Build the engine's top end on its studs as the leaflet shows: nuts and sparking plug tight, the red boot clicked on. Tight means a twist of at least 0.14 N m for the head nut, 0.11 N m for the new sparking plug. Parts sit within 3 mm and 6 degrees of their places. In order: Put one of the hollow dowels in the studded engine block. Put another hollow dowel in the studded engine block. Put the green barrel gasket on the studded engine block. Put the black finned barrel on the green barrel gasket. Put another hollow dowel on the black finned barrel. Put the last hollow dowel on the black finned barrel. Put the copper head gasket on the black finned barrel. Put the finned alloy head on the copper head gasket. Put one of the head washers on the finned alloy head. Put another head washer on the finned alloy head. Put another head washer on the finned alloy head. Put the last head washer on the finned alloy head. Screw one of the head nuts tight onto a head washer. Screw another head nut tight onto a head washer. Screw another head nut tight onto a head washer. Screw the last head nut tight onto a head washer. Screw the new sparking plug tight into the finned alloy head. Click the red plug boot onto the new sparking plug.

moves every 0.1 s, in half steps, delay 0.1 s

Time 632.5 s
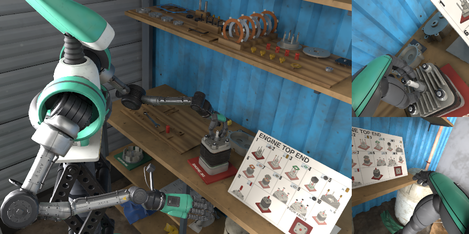C532 R524720456547581536588460474096t515479618i521615619m504616620r488616616l472611597e402681412 L552716562503600502412503453028t515475624i524432625m506432625r490460566l479461559e457688592

L471500488
Lt501500500
Li499506499
Li499508499
L502500490i499509498
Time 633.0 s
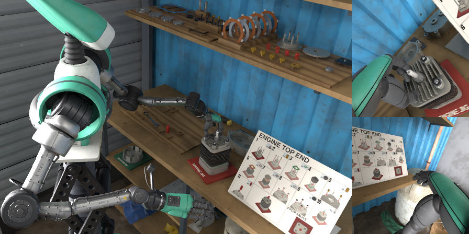C532 R525720456547581536588460474096t515479618i521615619m504616620r488616616l472611597e402681412 L549716561503600502412503453030t515474624i524426626m506432625r490460566l479461559e455690592

L512500480i500510498
L517500467i500511498
L516500457
L521500469
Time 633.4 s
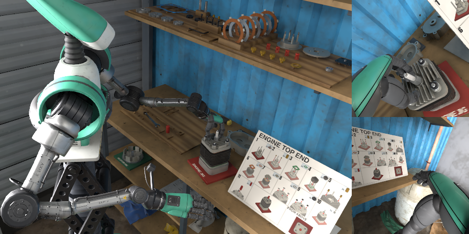C532 R525720456547581536588460474096t515479618i521615619m504616620r488616616l472611597e402681413 L552716558503600502412503453028t515474624i524432625m506431625r490460566l478461559e458689588

L534500497
L534498524i500497501
L513498531i500495501
L492500528
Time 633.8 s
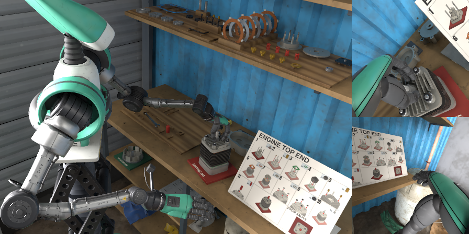C532 R524720455547581536588460474096t515479618i521615619m504616620r488616616l472611597e402681412 L557716557502600502412503453025t515475624i523437624m506432625r490460566l478461559e461687587

L488500529t498499500i500497500
L481500524t496497500
L461500504e474512522
L459500482t499498500
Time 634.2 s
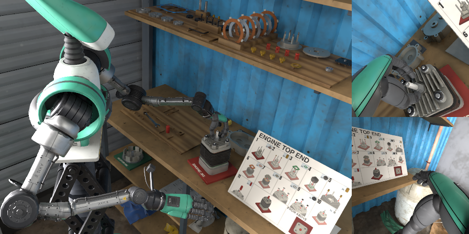C532 R524720456547581536588460474096t515479618i521615619m504616620r488616616l472611597e402681412 L554716563503600502412503453028t515475624i523432625m506432625r490460566l479461559e457688591

L485500473
L511500467t500501500
L516500460i500504500
L521500472i500505500
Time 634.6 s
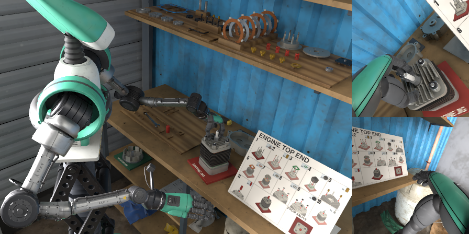C532 R524720456547581536588460474096t515479618i521615619m504616620r488616616l472611597e402681412 L552716558503600502412503453029t514474624i523429625m506431625r490460566l478461559e458689588

L536500499i500502500
L535500523
L512498529i500499500
L492498528
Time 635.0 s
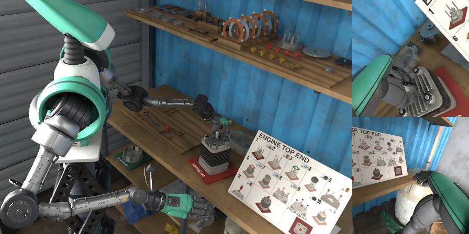C532 R524720455547581536588460474096t515479618i521615619m504616620r488616616l472611597e402681412 L557716557502600502412503453028t514475624i523432625m506432625r490460566l479461559e461687587

L487500532
L481500524
L460500502
L460500481t499498500
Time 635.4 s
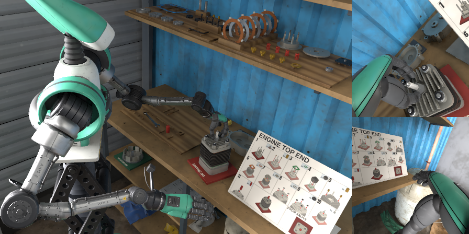C532 R524720456547581536588460474096t515479618i521615619m504616620r488616616l472611597e402681412 L555716563503600502412503453030t515476625i523431625m506432625r490460566l479461559e458688590

L487500472t500499500
L511500467i500502500
L516500463i500504499
L521500472i500506499
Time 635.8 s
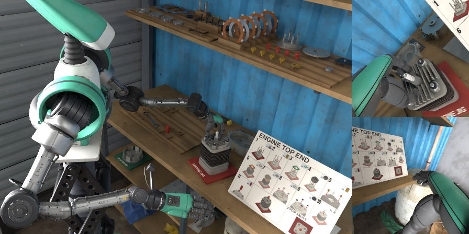C532 R524720456547581536588460474096t515479618i521615619m504616620r488616616l472611597e402681412 L551716559503600502412503453030t515475624i524428626m506432625r490460566l479461559e457689589

L536500499i500502500e523482493
L535500523
L510498531i500499500
L492498528
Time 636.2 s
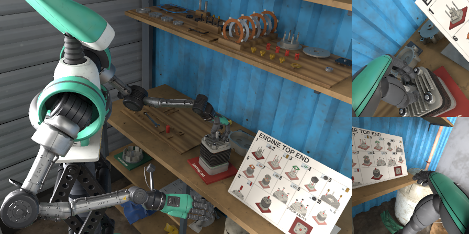C532 R524720455547581536588460474096t515479618i521615619m504616620r488616616l472611597e402681412 L558716558502600502412503453028t515475625i524433626m506432625r490460566l478461559e461686588

L489500530
L481500521
L462500501
L460500481
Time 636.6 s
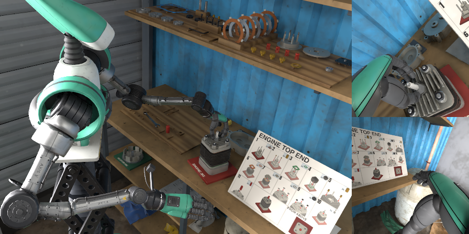C532 R524720456547581536588460474096t515479618i521615619m504616620r488616616l472611597e402681412 L555716562503600502412503453029t515476625i524432625m506432625r490460566l479461559e458687591

L487500472
L510500465
L515500461
L519500473i500505499
